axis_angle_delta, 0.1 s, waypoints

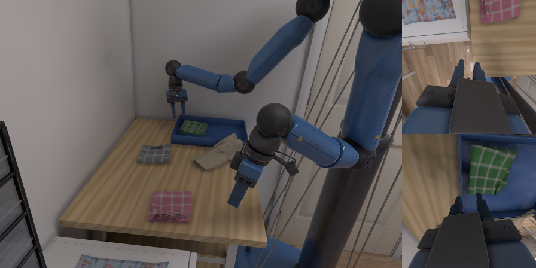R 550 -363 95, -13 -1 -99, -98 -13 13, 35. L 362 300 151, 26 0 -97, -33 -94 -8, 24. Base. Camera 480 828 583, -3 -90 -44, -100 0 6

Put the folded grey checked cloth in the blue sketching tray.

right position: 1.0 5.0 1.0; rotation: 0.07 -0.34 0.94 15.1; gripper: 4.1
left position: 0.0 0.0 0.0; rotation: -0.23 0.85 0.46 0.1
base: 0.0 0.0 0.0
